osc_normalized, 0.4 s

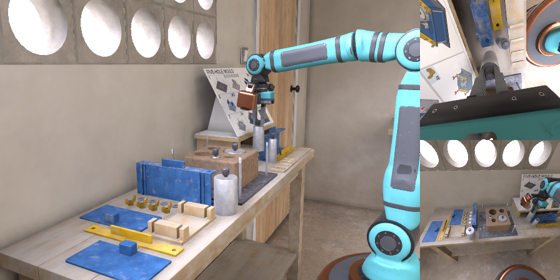R 549 -193 165, 0 0 -100, -98 19 0, 19. Camera 304 1252 385, 29 -94 -20, -96 -30 -1

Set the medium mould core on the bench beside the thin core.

[0.000, -0.005, -0.218, 0.000, 0.000, 0.000, 1.00]
